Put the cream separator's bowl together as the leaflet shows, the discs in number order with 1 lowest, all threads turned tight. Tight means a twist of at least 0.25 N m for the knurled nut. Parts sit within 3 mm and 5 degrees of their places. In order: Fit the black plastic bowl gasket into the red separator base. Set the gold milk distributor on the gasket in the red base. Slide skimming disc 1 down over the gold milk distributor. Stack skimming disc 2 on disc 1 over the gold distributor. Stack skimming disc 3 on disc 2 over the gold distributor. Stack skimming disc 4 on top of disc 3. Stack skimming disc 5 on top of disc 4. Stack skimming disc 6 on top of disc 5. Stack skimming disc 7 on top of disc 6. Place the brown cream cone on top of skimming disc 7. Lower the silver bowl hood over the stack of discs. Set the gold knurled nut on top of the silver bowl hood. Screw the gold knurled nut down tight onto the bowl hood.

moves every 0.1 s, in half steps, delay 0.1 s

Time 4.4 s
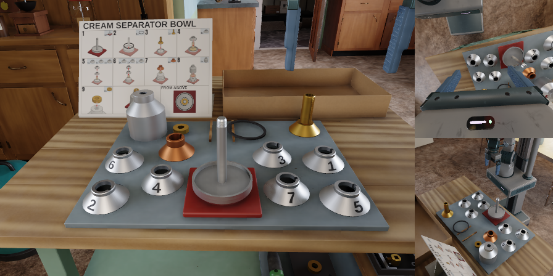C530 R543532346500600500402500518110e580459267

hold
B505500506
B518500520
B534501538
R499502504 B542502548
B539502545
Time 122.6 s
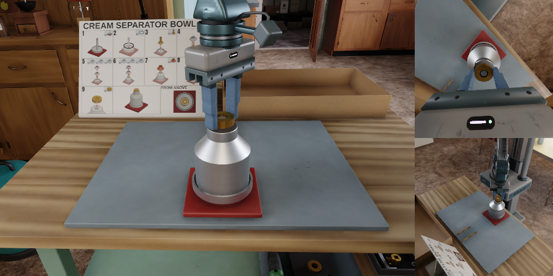C530 R506560365500600499424499435041e563464310

R501500502502612499500
R501500502501612497500
R501500502501612497500
R500500500501612497500
R500500500501612497500
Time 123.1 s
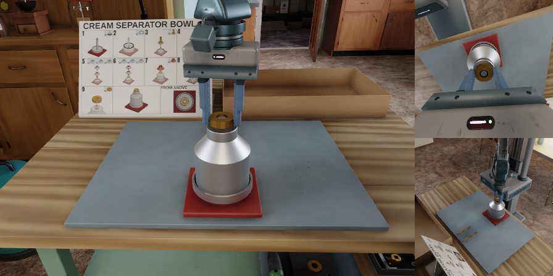C530 R506560365499600500405499530041e562464308

R500500500501612497500
R500500500499612498500
R500500500500612500500
R500500500500612500500
R500500500500612500500
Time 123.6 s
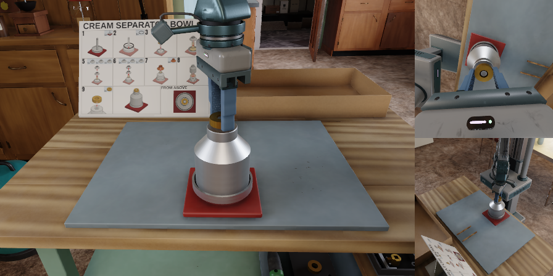C530 R506560365500600500476500597041e560464306

R500500500500604500500
R500498500500568500500
hold
hold
hold
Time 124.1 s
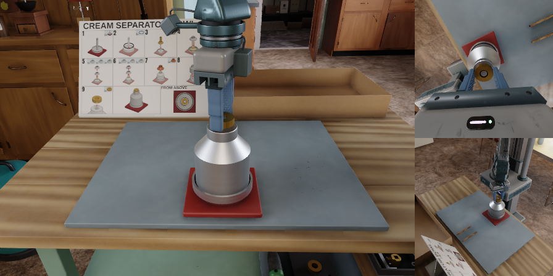C530 R506560365500600500536500593041e559464305

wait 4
R501496502500456500511
R501496502500410500500
R502498499500390500500
R501500497499388498500
R500500500499388498500
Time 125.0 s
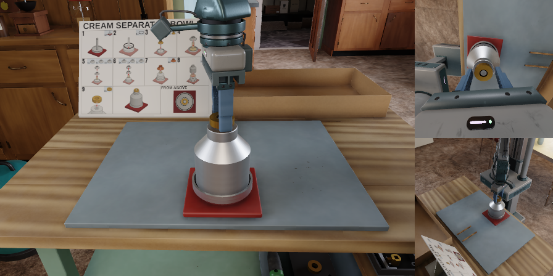C530 R506559366500600500485500599052e560464305

R501500502498388501500
R500502500498388501500
R502500499500388500500
R500500500500388500500
R500500500498388501500
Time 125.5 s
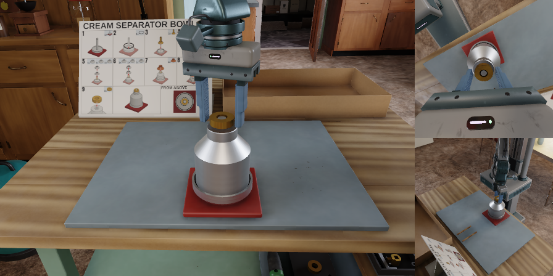C530 R506560366500600500404500529052e561464307

R500500500498388501500
R500500500500388500500
R502500499500388500500
R502500499500390500500
R500500500500390500500
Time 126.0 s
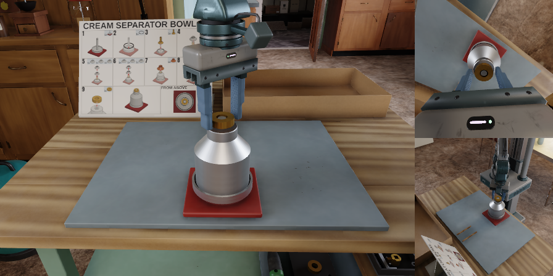C530 R506560366500600500425500434052e563464309

R500500500500388500500
R500500500500388500500
R500500500499388498500
R500498500499388498500
R500500500498388501500
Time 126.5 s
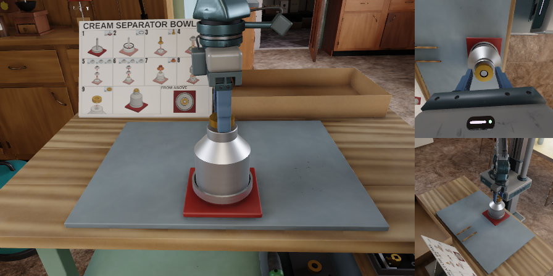C530 R506560365500600500517500401052e566464311

R500500500498388501500
R500500500498388501500
R500500500500388500500
R500500500500388500500
R500500500500390500500
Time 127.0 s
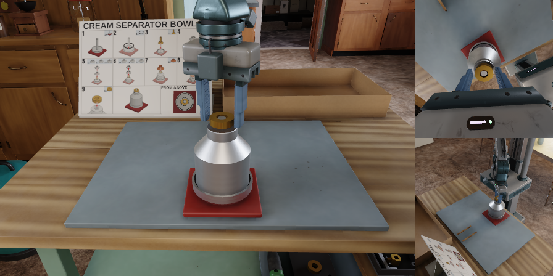C530 R506560366500600500589500454052e568465314

R500500500498390501500e506502506
R502500499498388501500
R500500500500396500500
R501500502500434500500
R500500500500474500500
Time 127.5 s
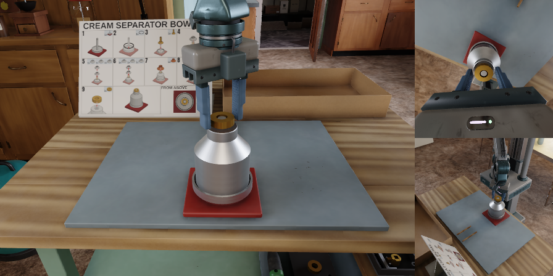C530 R506560366500600500584500555052e570466316

hold
hold
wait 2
R502500499
hold
hold
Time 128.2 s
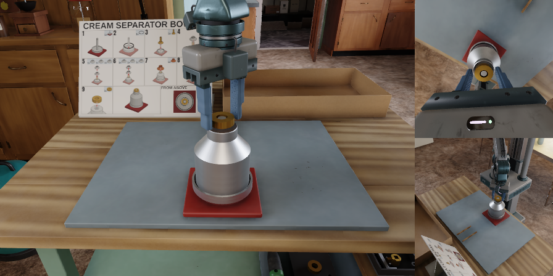C530 R506560366500600500581500559052e571466317

hold
R500502500500544500483
R500502500500588500500
R500500500500606500500
R501500502502608499500
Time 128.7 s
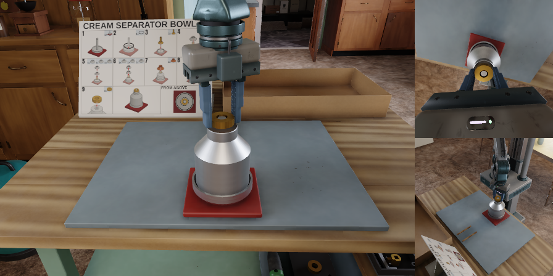C530 R506560365500600500598500522040e570465316

R501500502502610499500
R501500502502610499494
R501500502500608500500
R501500502500608500500
R501500502502608499500
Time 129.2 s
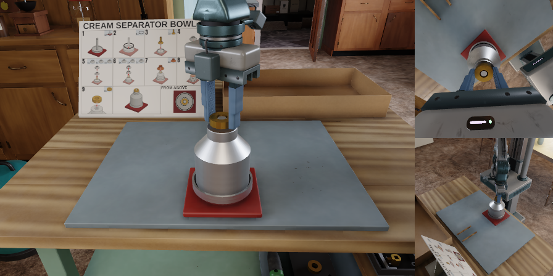C530 R506560365500600500572500431040e567465313

R501500502502610499500
R501500502502610499500
R501498502502608499500
R501498502502608499500
R501498502502608499500
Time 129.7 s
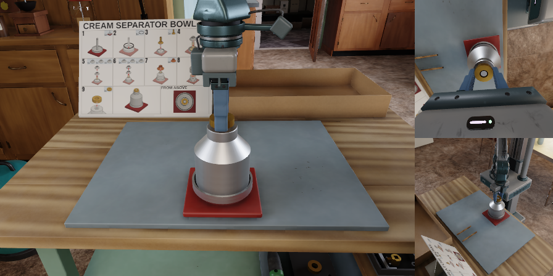C530 R506560365500600499482499402040e565464311

R501498502502608499500
R501498502502610499500
R501498502501610497500
R501498502501608497500
R501498502501608497500
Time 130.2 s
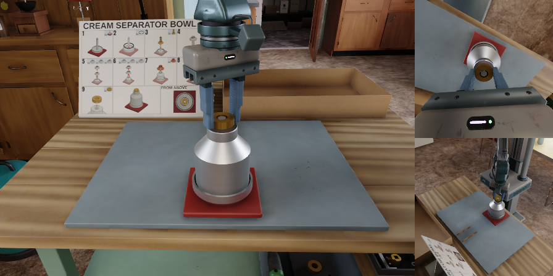C530 R506560365499600499408499462040e563464309

R501498502501604497500
R501498502501586497500
R501498502501566497500
R501498502501554497500
R501498502501552497500
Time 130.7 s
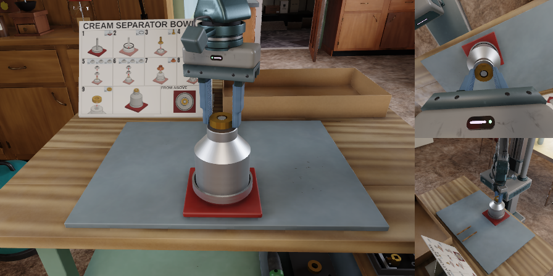C530 R506560365499600500406500533040e561464307

R501498502502552499500
R501498502500552500500
R501498502500552500500
R501498502500552500500
R501498502500552500500
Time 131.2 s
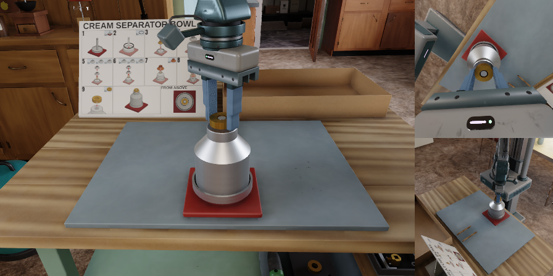C530 R506560365500600500435500576040e560464306

R501498502500552500500
R501498502500552500500
R501498502501550497500
R500500500500500500500
hold
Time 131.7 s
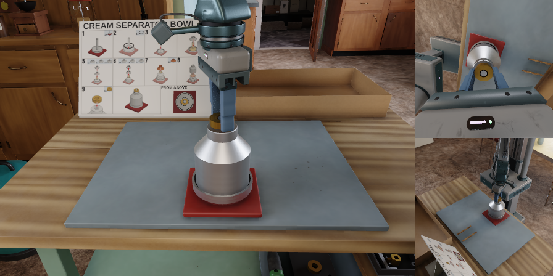C530 R506560366500600500472500596041e559464306

R500500500
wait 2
R500500500500500500500
R500500500500512500500
R500500500500526500500
R500500500500524500500
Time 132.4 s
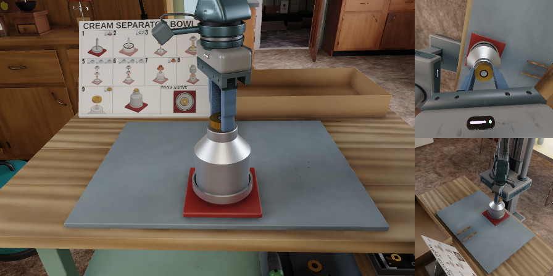C530 R506560365499600500468500595041e560464306

hold
hold
R500500500500504500531
hold
hold
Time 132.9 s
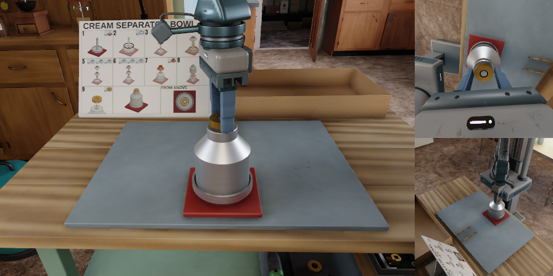C530 R506560366499600500475500597065e560464306

hold
R500496500
R502480499
R502460499
R502436499
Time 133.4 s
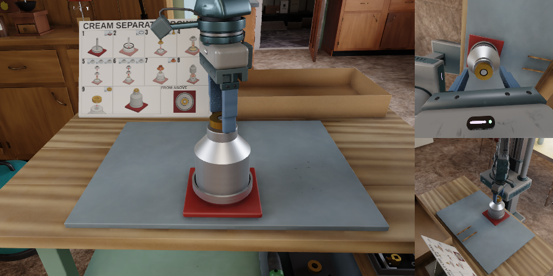C530 R506557365499600500476500597072e560464305

R500422500
R500424500
R500438500
R501458502
R501476502
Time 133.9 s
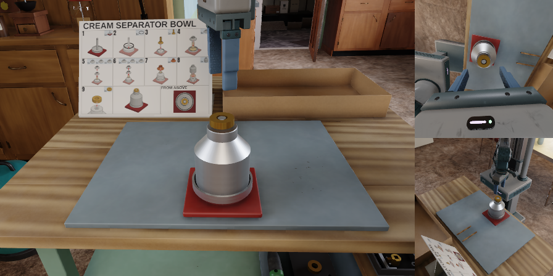C530 R506540365499600500476499597072e564462301

R500490500
hold
hold
hold
hold
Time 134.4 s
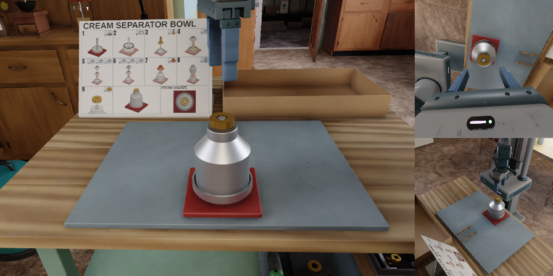C530 R506538366499600500476500597072e564462301

hold
hold
hold
hold
hold
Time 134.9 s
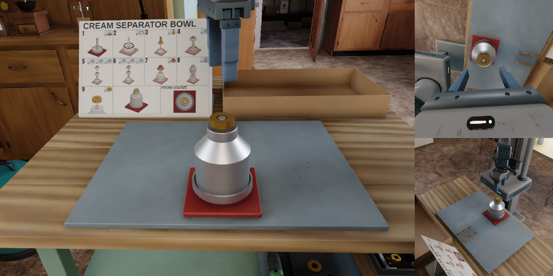C530 R506538366499600500476500597072e564462301

done
